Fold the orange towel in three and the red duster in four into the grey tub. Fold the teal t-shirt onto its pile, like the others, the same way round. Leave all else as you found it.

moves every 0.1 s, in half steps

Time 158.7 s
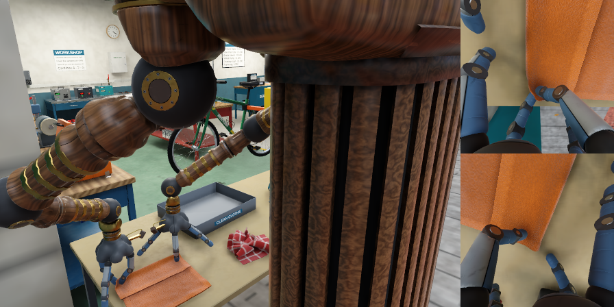C517 R437695528501599490481510598064t500458679i646500657m500542679r354500658e523567537 L391694486500600500600500494001t500508678i615500677m500487681r384500677e386571395

hold
hold
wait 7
R505504496t500504500m500496500
R505502493
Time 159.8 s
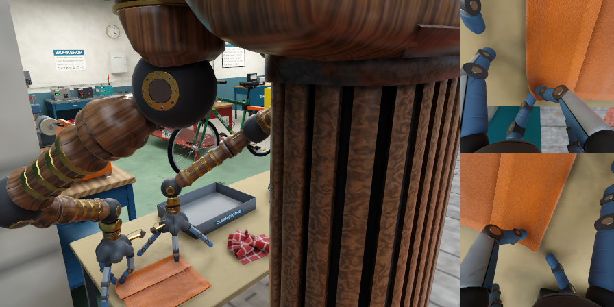C517 R437695528501600490481510598063t500459679i646500657m500541678r354500658e523567537 L391694486500600500600500494001t500508678i615500677m500487681r384500677e386571396

R505502491t500504500
R505502491t500504500m500497501
R505500491t500504500m500497501
R505500491t500504500m500497501
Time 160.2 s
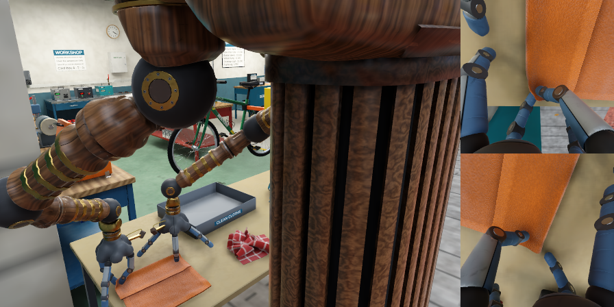C517 R437696527501600490480510598052t500465679i646500657m500536679r354500658e524567537 L391694486500600500600500494001t500508678i615500677m500487681r384500677e386571396

R505500491t500504500m500496500
R505500491t500504500m500495500
R505500491t500504500m500495500
R505500491t500504500m500496500
